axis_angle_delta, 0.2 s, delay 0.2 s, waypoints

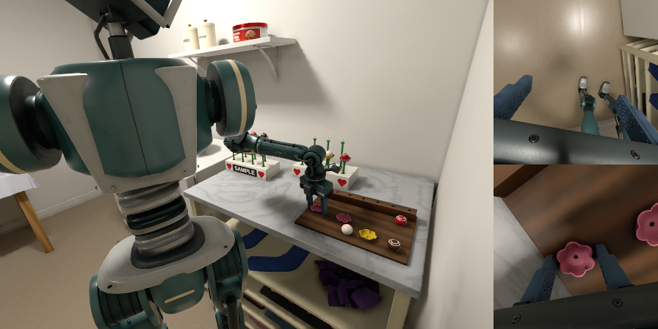R 62 -509 26, 3 -12 -99, -98 -19 0, 53. L 473 317 269, 0 0 -100, 0 -100 0, 110. Base. Camera -513 -33 508, 87 -32 -38, -38 -92 -8

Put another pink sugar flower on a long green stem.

right position: 0.0 0.0 -0.2; gripper: 4.7
left position: 0.0 0.0 0.0
base: 0.0 0.0 0.0
